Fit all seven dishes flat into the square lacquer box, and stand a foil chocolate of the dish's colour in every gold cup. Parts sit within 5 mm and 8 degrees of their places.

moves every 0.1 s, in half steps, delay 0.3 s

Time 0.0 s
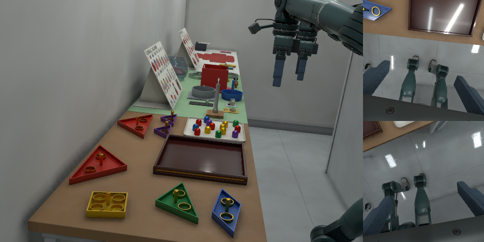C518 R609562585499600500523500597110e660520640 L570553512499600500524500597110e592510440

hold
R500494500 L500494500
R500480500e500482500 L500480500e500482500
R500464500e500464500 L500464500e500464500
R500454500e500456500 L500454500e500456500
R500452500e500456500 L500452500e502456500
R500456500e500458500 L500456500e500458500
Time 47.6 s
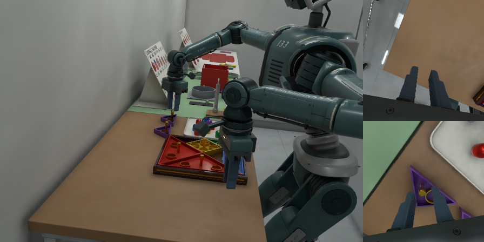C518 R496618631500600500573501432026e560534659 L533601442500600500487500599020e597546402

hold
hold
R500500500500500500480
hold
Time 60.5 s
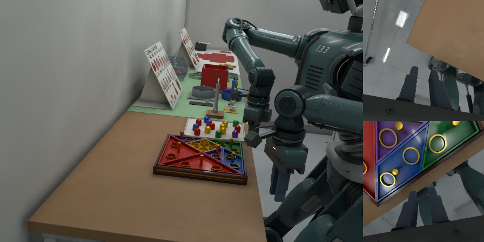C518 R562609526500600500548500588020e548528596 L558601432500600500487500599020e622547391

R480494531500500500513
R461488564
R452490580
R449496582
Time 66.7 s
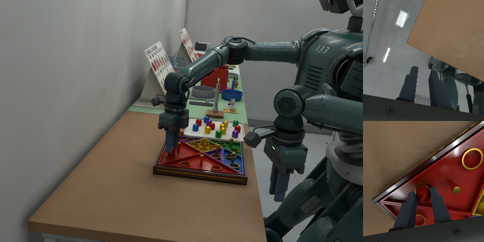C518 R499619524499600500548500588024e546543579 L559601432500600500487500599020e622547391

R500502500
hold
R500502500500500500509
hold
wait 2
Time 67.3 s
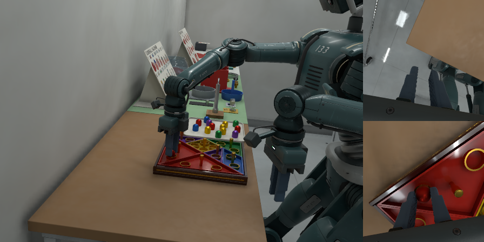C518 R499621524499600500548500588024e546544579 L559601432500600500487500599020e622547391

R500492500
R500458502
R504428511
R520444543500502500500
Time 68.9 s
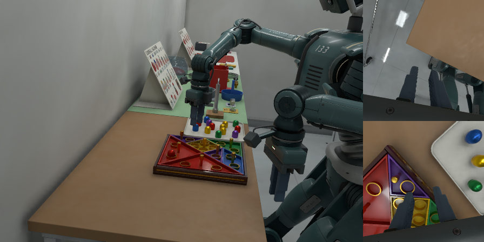C518 R521609575499600500556500583033e565529631 L559601432500600500487500599020e622546391

R541508592500504498500
R541514592502506498500
R540522585502506498500e568512540
R528536563500504500500e548512526
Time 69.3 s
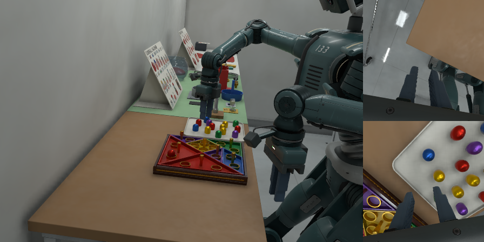C518 R530610595499600500559501581033e581530646 L559601432500600500487500599020e622546391

R517542538
R509530518
hold
hold
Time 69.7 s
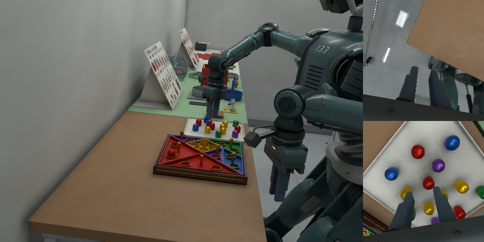C518 R537617610499600500561500579033e592533653 L559601432500600500487500599020e622547391

hold
hold
R500512500
R500524502500500500497
R502528502
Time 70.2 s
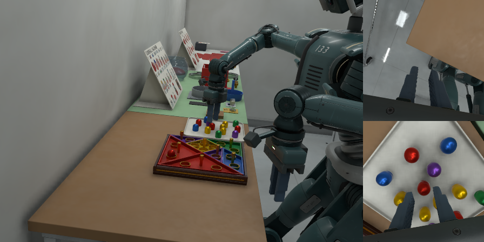C518 R537618610499600500561500579033e593534653 L559601432500600500487500599020e622547391

R500524500500500500497
R500514500
R500504500502500500497
hold
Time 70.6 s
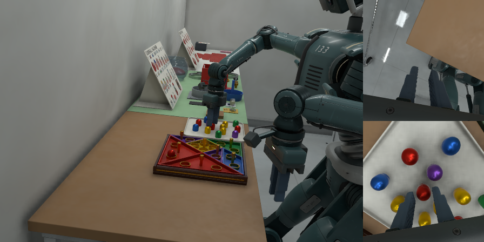C518 R537624611499600500561500579028e591536652 L559601432500600500487500599020e622547391

R500498500500500500497
hold
hold
R497462495
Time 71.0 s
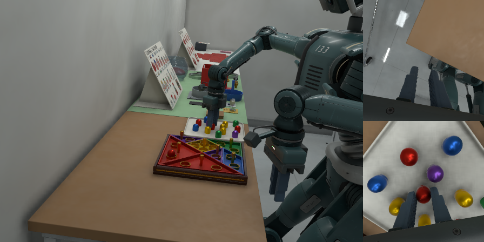C518 R537624611499600501561499579025e591536652 L559601432500600500487500599020e622547391

R491426484
R476428458
R460450433
R451474419
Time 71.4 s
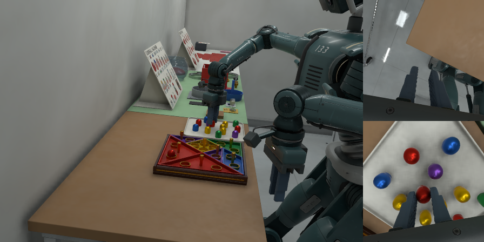C518 R536616609499600501561500579024e592533652 L559601432500600500487500599020e622547391

R450490413
R448498412
R448500412
R448500410
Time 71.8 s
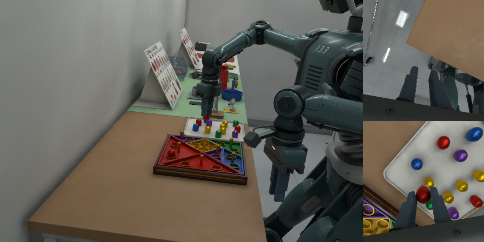C518 R527609592499600501561500579024e577530643 L559601432500600500487500599020e622547391

R448500410e436498422
R448502412
R448504414
R450512415
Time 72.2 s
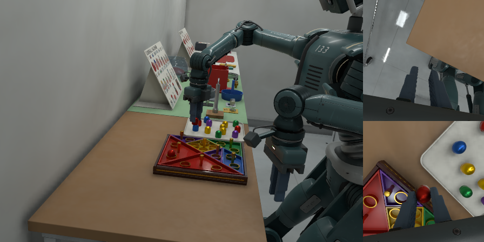C518 R515609572500600501561499579024e561530627 L559601432500600500487500599020e622547391

R453518419
R465532438
R477540461
R487528483
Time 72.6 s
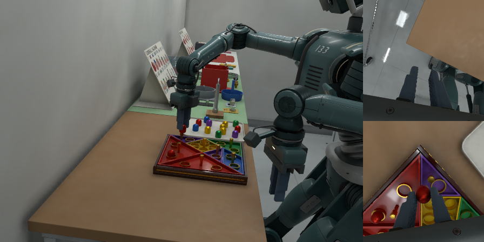C518 R505612553500600501561499579024e551534608 L559601432500600500487500599020e622547391

hold
hold
hold
R500508500
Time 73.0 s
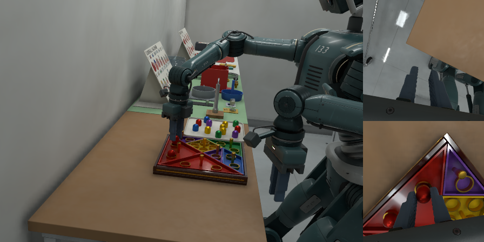C518 R501617548500600501561500579024e549539602 L559601432500600500487500599020e622547391

R500514500
R502518500
R500516500
hold
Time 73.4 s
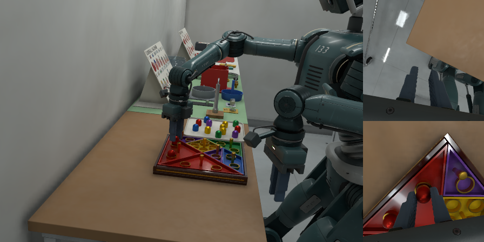C518 R501619548500600500561500579024e549540601 L559601432500600500487500599020e622547391

R500502500
hold
hold
R500500500500500500509
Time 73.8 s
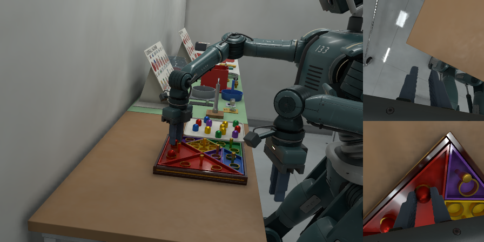C518 R501621548500600500561500579024e549541601 L559601432500600500487500599020e622547391

hold
hold
hold
R500478502
R501438504
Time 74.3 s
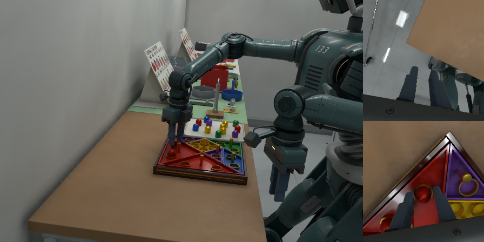C518 R501621548499600500561500579033e549541601 L559601432500600500487500599020e622547391

R509430526
R522462565
R530490594e535478582
R533500602
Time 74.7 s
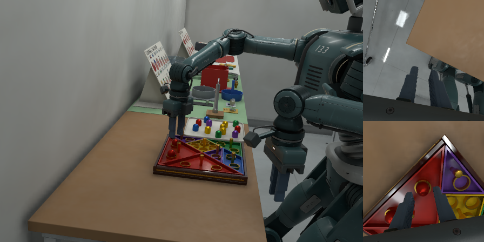C518 R502611550499600500561500579033e550535605 L559601432500600500487500599020e622547391

R533500600
R533502600
R531500600
R533500600
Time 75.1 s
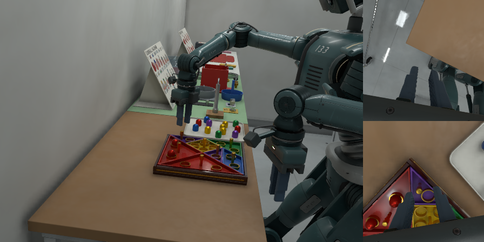C518 R510609575499600500561500579033e559532624 L559601432500600500487500599020e622547391

R533502600e561496561
R533504600e563500555
R531508600e565506552
R532518598e564510545
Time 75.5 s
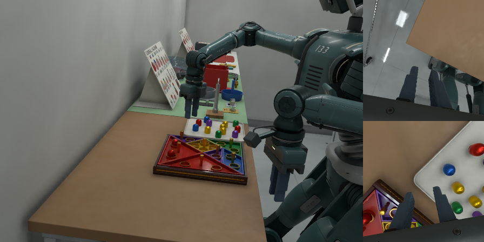C518 R516610594499600501561500579033e572531639 L559601432500600500487500599020e622547391

R526530583e549514532
R519542557e527520518
R510538531e509514506
R504518511
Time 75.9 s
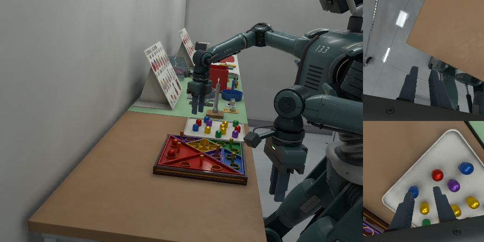C518 R523613615499600501561500579033e586534649 L559601432500600500487500599020e622547391

R500502502
hold
hold
R500512498
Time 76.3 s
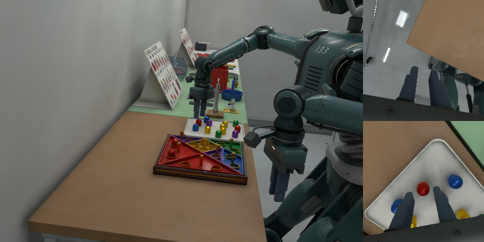C518 R524618619499600501561500579033e587535650 L559601432500600500487500599020e622547391

R500524498500500500497
R500528500
R500524500
R500514500500500500497
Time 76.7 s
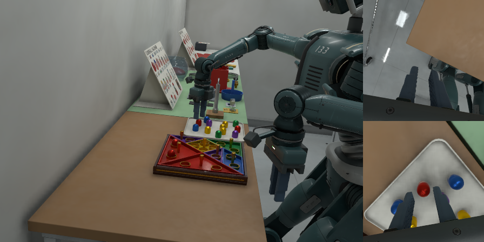C518 R524621619500600501561499579032e586536650 L559601432500600500487500599020e622547391

hold
R500500500500500500497
R500500500
R500500500500500500497
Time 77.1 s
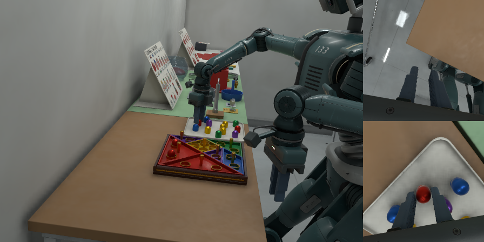C518 R524624619500600501561499579027e586538649 L559601432500600500487500599020e622547391

hold
R500494500
R498458498
R498426489
R494434456
R489462420
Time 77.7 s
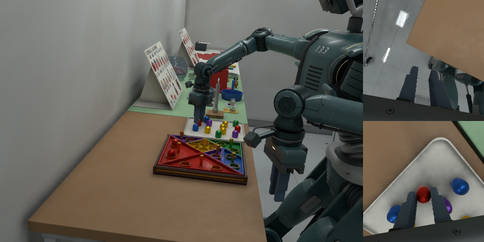C518 R524621619500600501561500579024e586536650 L558601432500600500487500599020e622547391

R485484401e446482465
R486496395e438484455
R488500396
R488502396
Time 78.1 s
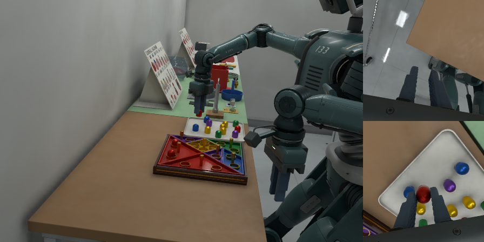C518 R522611607499600501561500579024e580532646 L559601432500600500487500599020e622547391

R486500395
R486500395
R484500395
R486500395e448496422
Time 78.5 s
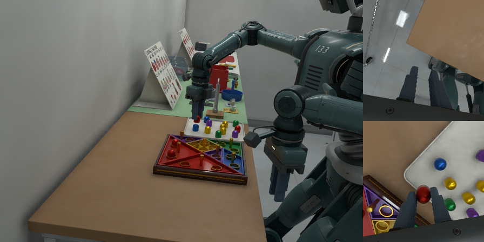C518 R519611583500600501561499579024e567531634 L559601432500600500487500599020e622547391

R486498397
R484498397
R486500395
R486500395
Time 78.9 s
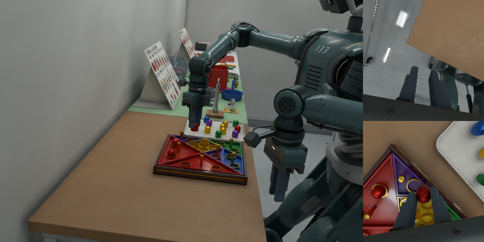C518 R516611560500600501561499579024e555531617 L559601432500600500487500599020e622547391

R486502395
R486504397
R488508398
R487512402
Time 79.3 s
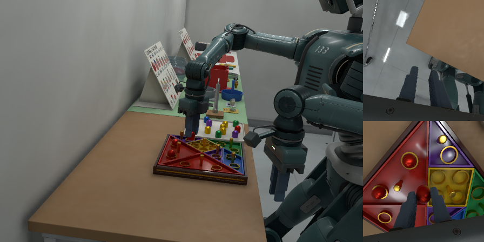C518 R513611536500600501561500579024e548534597 L559601432500600500487500599020e622547391

R489524422
R492534449
R496524477
R499508494
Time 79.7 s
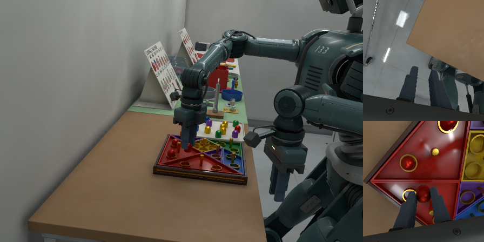C518 R511613514500600500561499579024e546540576 L559601432500600500487500599020e622547391

hold
hold
R498508502
R498516502
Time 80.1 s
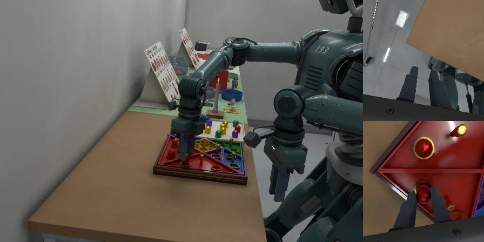C518 R510617510500600500561500579024e547542573 L559601432500600500487500599020e622547391

R500518500
R500514500
R500508500
hold
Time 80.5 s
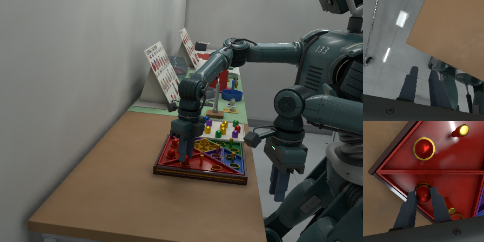C518 R510619510500600500561500579024e547544572 L559601432500600500487500599020e622547391

hold
R500502500498500500509
hold
R498502500500500500500
R498500500
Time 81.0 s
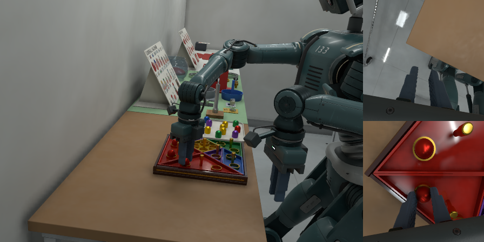C518 R510621510500600500561500579025e547544572 L559601432500600500487500599020e622547391

R502476502
R503436505
R513430525
R535462562e497454575
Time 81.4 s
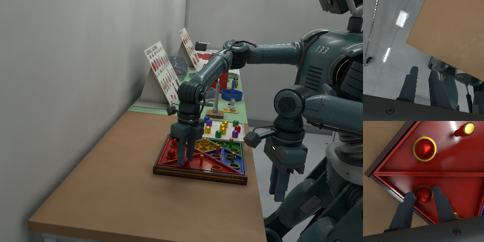C518 R510621510500600500561500579033e547543573 L559601432500600500487500599020e622547391

R548490589
R553498594
R555502594
R553502594
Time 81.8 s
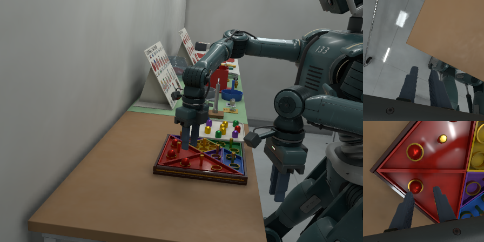C518 R515609519499600500561501579033e547534588 L559601432500600500487500599020e622546391

R553500594
R553500594
R553500594
R553502594e553484584
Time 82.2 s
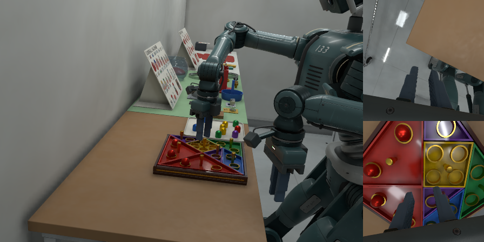C518 R526609540499600499561501579033e552530610 L559601432500600500487500599020e622546391

R551500594e559488581
R553500594e569498583
R553502594e579502583
R553502594e587506574
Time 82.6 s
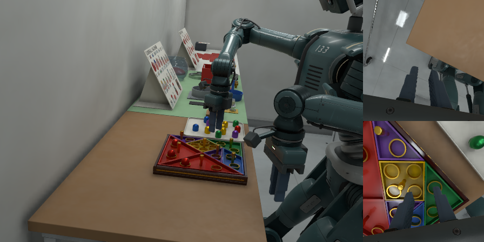C518 R538609561499600500561501579033e564527630 L559601432500600500487500599020e622546391

R551500592
R551502592
R551510592
R550518589e621544548
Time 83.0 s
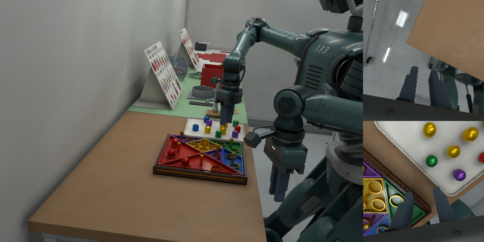C518 R551609584499600500561501579033e584529648 L559601432500600500487500599020e622547391

R542528576e604540533
R530542555e568530517
R517538530e533520509
R506518511e511510504
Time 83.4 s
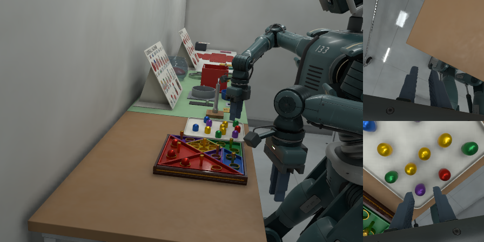C518 R560612602499600500561501579033e609537658 L559601432500600500487500599020e622547391

R500504502
hold
hold
R500512500
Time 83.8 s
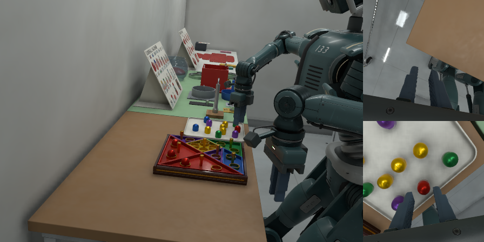C518 R563618608499600500561500579033e614540659 L559601432500600500487500599020e622547391

R500526502500500500497
R500528502
R500524500
R500514500500500500497
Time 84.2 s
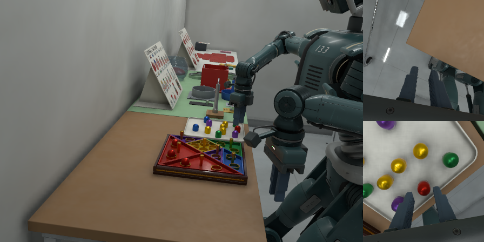C518 R563620608500600501561500579033e612540659 L559601432500600500487500599020e622547391

hold
R500500500500500502497
hold
R500500500500500500497
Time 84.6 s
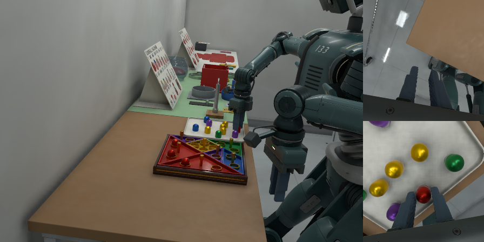C518 R563624608500600501561500579027e611541659 L559601432500600500487500599020e622547391

hold
R500494500
R497462493
R495430483
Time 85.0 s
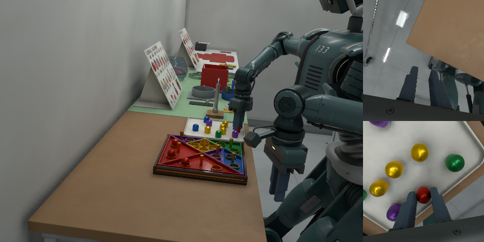C518 R563624608499600501561500579025e611541659 L559601432500600500487500599020e622547391

R486430456
R477450428
R473472411e394472471
R472488405e384476457
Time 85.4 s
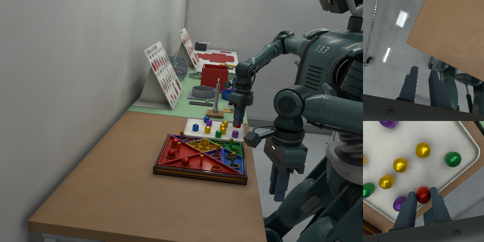C518 R562613603499600500561500579024e610538658 L559601432500600500487500599020e622547391

R472498405e385480445
R472500405
R470500402
R470500402
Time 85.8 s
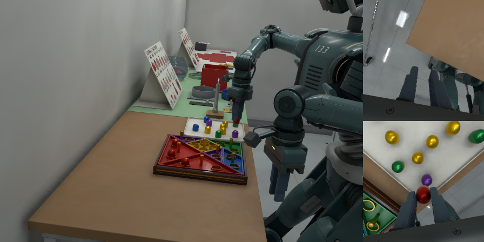C518 R556609585499600501561500579024e585533649 L559601432500600500487500599020e622546391

R470500404
R470500404
R472500403e438500412
R470500402e446500410
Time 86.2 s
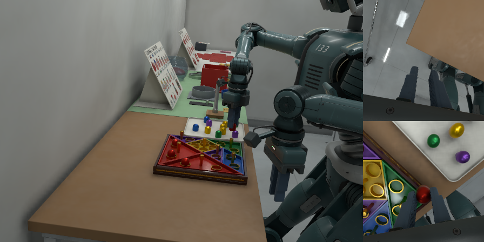C518 R550609563499600500561500579024e565533632 L559601432500600500487500599020e622546391

R470500404e455502408
R472500405e463506409
R470502402
R470506404
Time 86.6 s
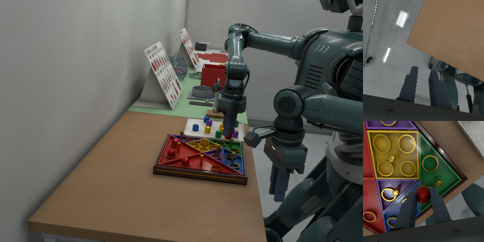C518 R544609542499600500561500579024e552534611 L559601432500600500487500599020e622547391

R472510407
R474518413
R478532435
R486540458
